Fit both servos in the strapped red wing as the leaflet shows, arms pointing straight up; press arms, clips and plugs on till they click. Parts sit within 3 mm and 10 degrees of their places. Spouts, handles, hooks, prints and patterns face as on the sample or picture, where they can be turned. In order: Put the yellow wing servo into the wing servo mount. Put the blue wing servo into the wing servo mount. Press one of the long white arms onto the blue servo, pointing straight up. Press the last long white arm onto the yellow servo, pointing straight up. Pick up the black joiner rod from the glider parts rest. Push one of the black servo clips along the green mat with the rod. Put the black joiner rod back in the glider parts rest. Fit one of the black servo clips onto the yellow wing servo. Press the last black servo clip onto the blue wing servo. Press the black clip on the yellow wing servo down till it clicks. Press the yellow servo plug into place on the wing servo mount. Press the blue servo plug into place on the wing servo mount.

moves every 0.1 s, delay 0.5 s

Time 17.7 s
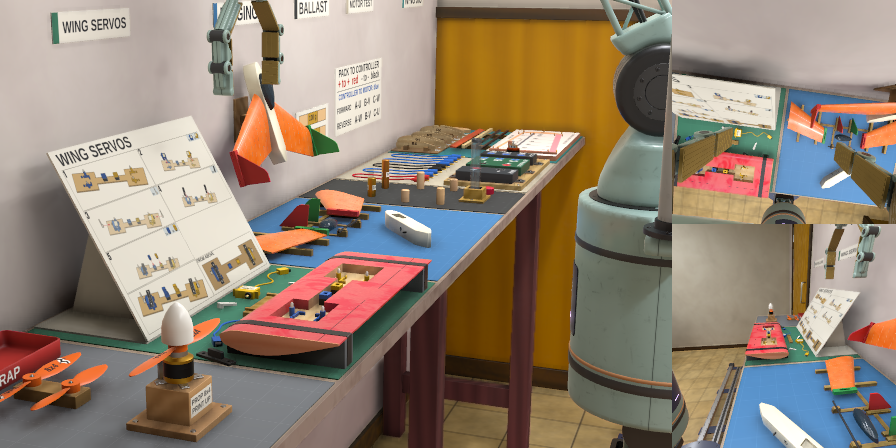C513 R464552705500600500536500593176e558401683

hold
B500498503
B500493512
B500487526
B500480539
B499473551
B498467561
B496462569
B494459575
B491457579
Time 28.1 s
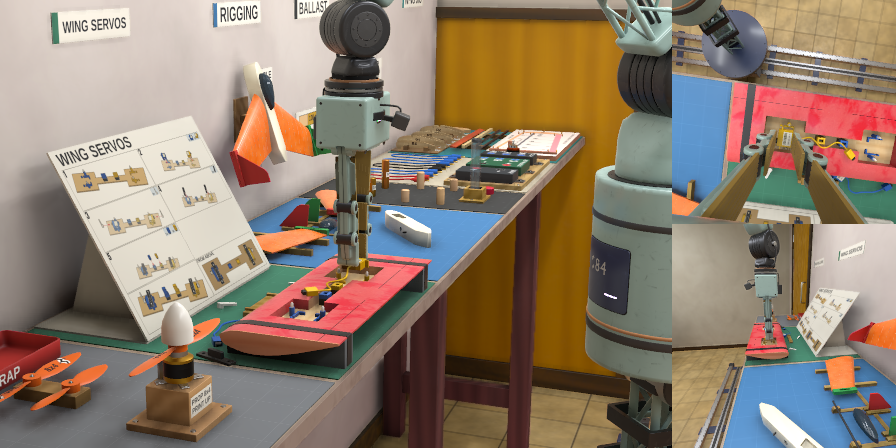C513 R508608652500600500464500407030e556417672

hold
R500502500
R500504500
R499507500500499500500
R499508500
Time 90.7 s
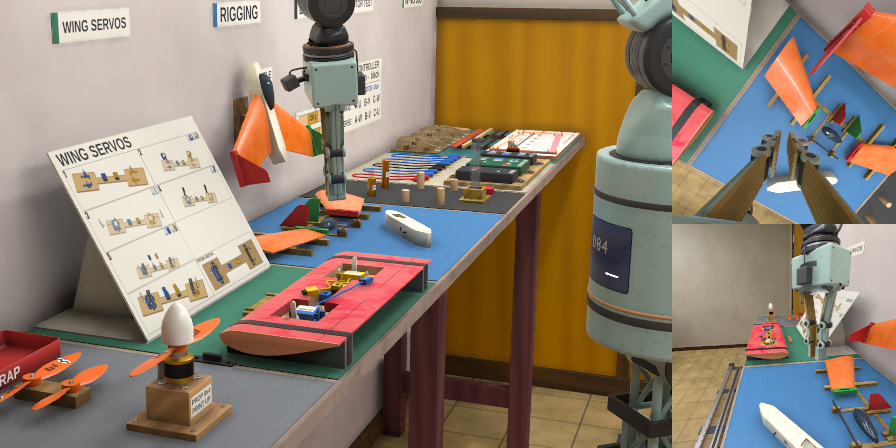C513 R501598726506599515479486597014e548408713

R499507512510473482500
R500508509509477483500
R501507506507483487500
R501506503505489491500
hold
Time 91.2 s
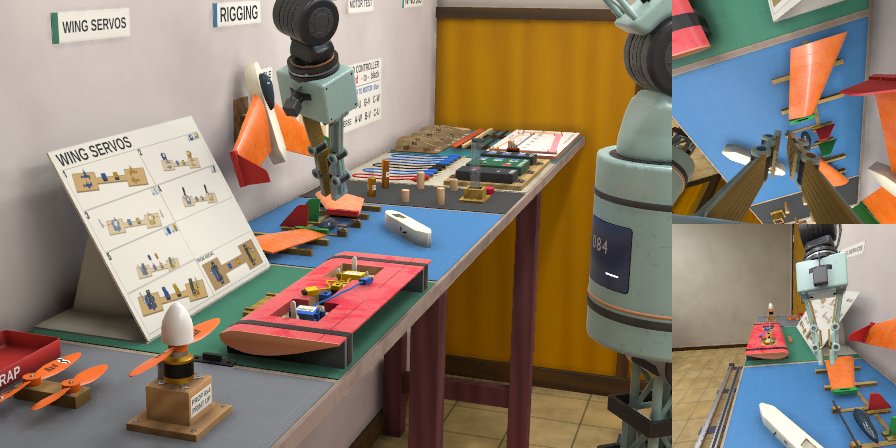C513 R500599734515591538425485564014e540415705

hold
R501500500500500500500
hold
hold
R501503502
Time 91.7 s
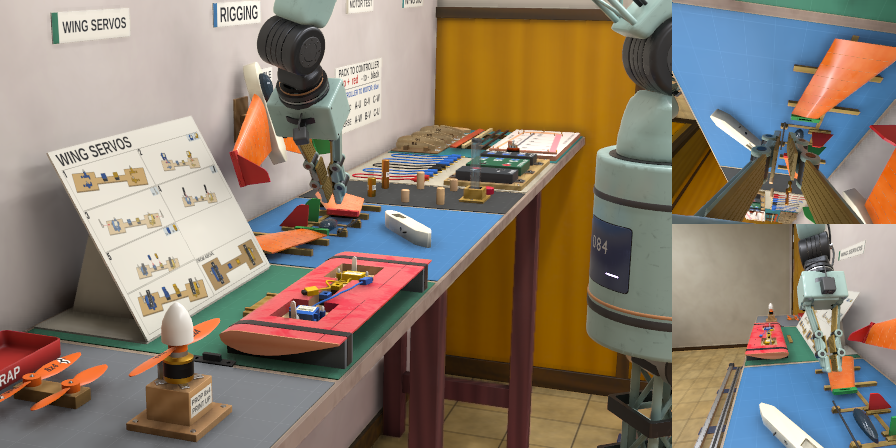C513 R500602737520582553407500536014e531424698

R502507505
R503512509
R505516513
R506520516
R506522516
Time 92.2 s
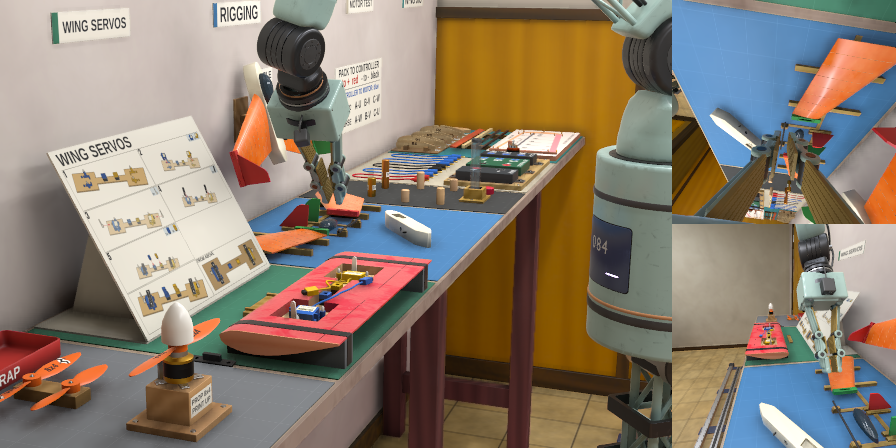C513 R500602737520582553407500536014e530425697

R505521514
R504518511
R503514507
R501511503501500501500
R501506500
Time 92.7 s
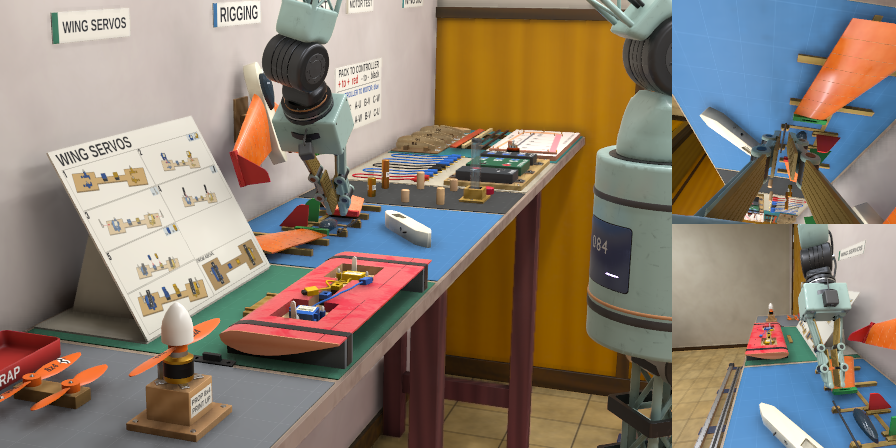C513 R502610743521582553407501536014e526429701

R500504500500500500500
R500502500
hold
hold
R500499500500500500486
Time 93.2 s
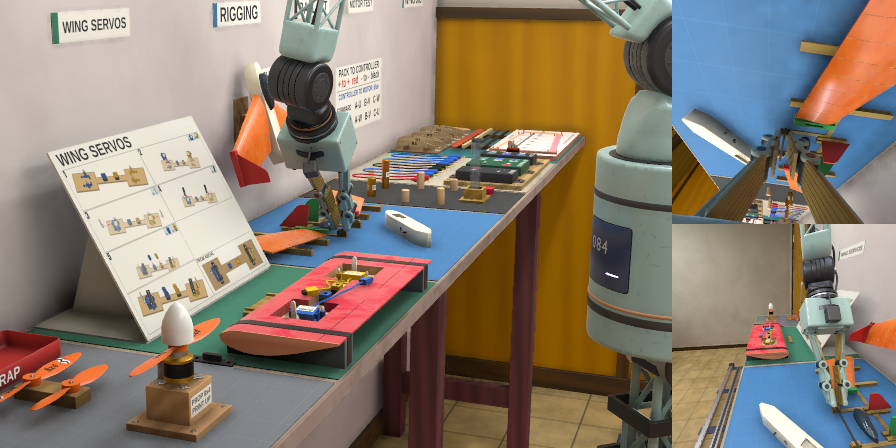C513 R504618747521582554407500536014e520435704

hold
hold
hold
hold
hold
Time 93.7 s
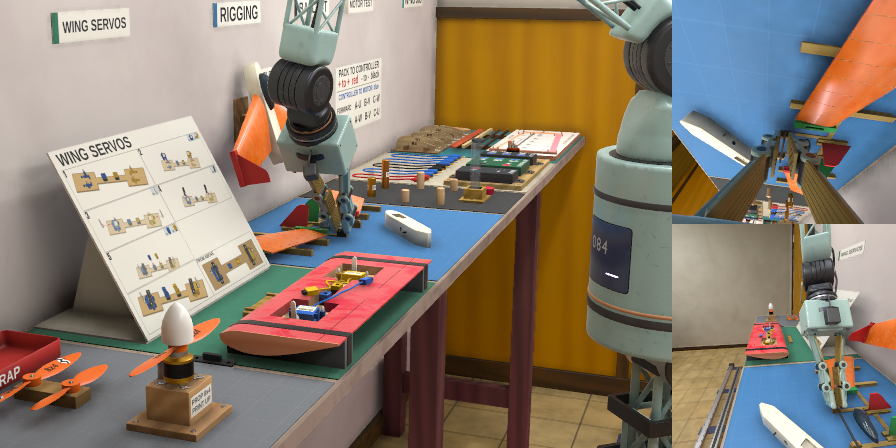C513 R504619747521582554407500536014e520436704

hold
hold
R500499500
R500496500
R500491499
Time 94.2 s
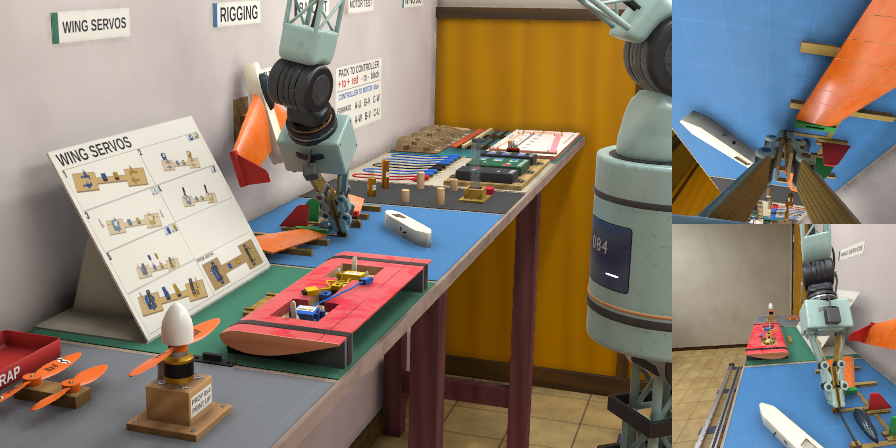C513 R504618747521582554407500536003e520436704

R499486498500501501500
R497479492499503501500
R493474484499504501500
R488473471498506501500
R483476459498509502500
R479481449497510502500
R476485443497511503500
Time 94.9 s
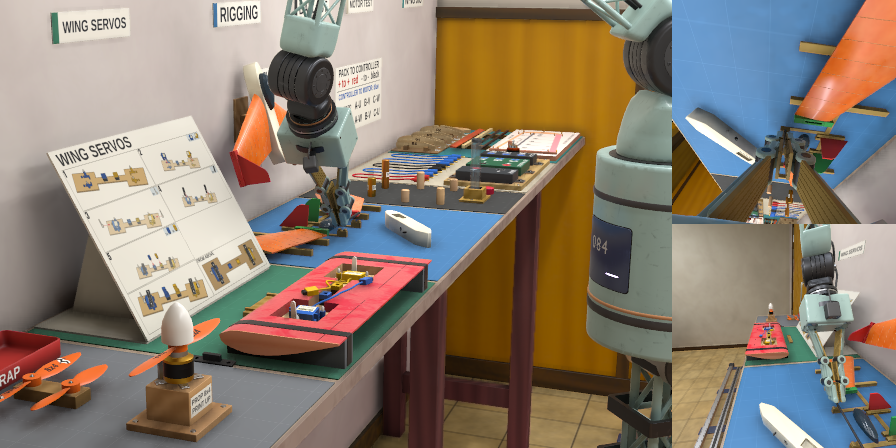C513 R503614747520582553407499537003e522434704

R475489441496511503500
R475492439496511502500
R475494439495511502500
R475495439496511502500
R475495439496511503500
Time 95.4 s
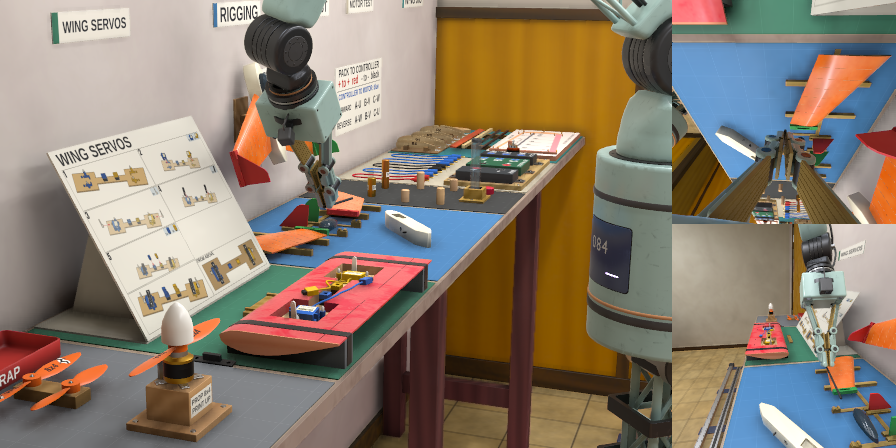C513 R496602728524585548413497548003e529426696

R474496439496511503500
R475496439496511502500
R474497439495511502500
R475498438496512501500
R475498438496512501500
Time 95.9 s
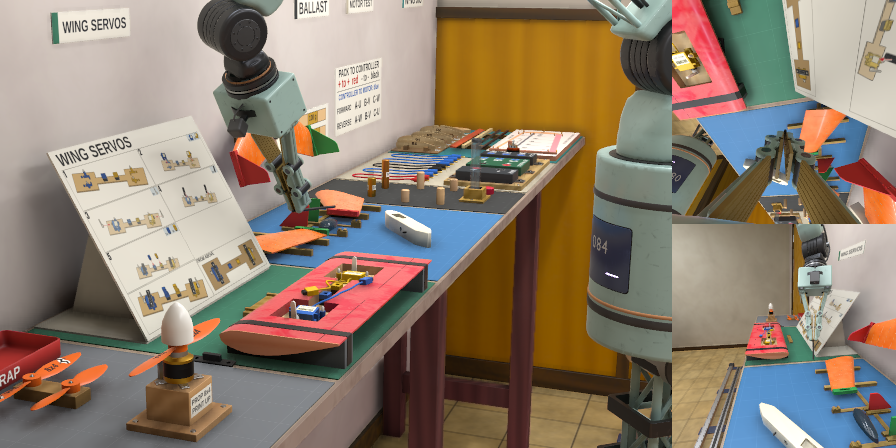C513 R483598697528588539424496564003e529429683

R475502440496511501500
R476503442496511502500
R479507450497510502500
R483509460497508501500
R489510473497506501500
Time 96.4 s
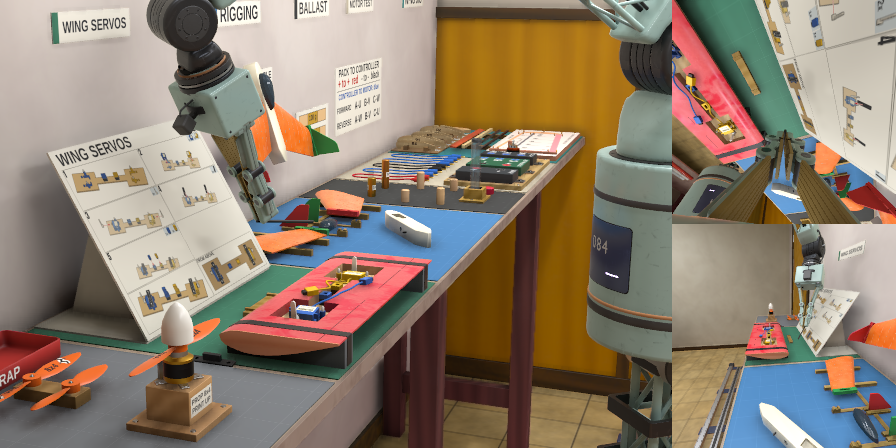C513 R470595666532590530437497578003e525438670

R493508485
R497505494498502501500
hold
hold
hold
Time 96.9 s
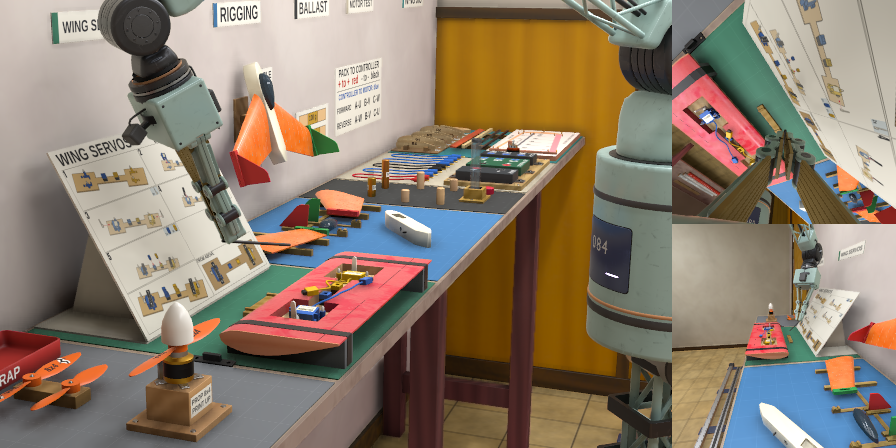C513 R459597641535591521451499587003e519451659

hold
hold
hold
hold
R500500501
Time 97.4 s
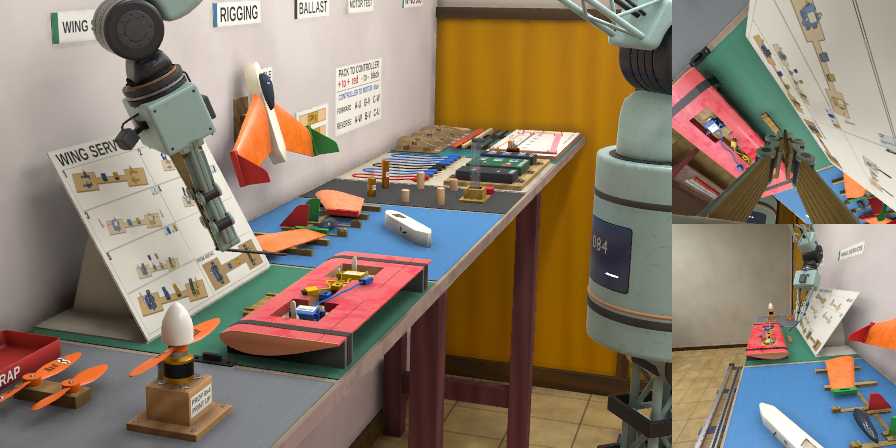C513 R458599638535592519453500588003e518453658

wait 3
R500504500
R501508499
R502515499
R503519499
R504523499
R505524498
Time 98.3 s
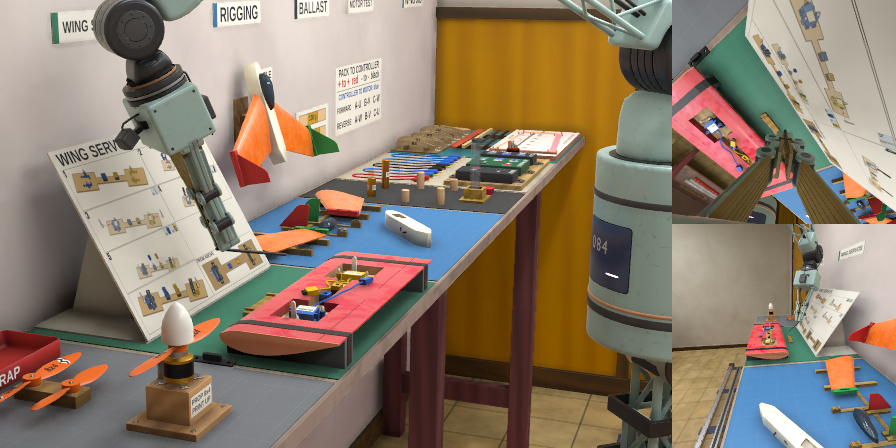C513 R458599639535592519453500588003e518453659

R508522498
R511517498500501500500
R515511498
R518508498
R519505498
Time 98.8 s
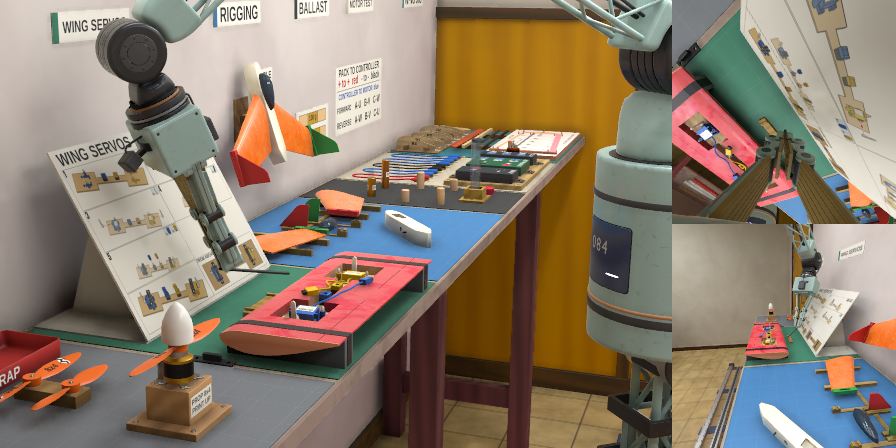C513 R459608638535592519453500588003e516457657

R518504498500501500500
R515503499
R512502500
R508501502499499499500
R506500505499497500500
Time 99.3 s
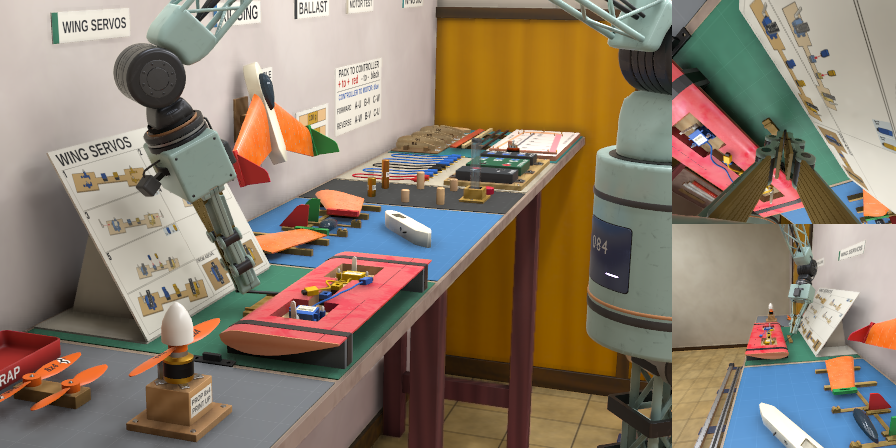C513 R466615637535592519454500589003e516459655

R504500508500495500500
R504499510500494500500
R503500510501493500500
R503500510501491500500
R500500507501489500500
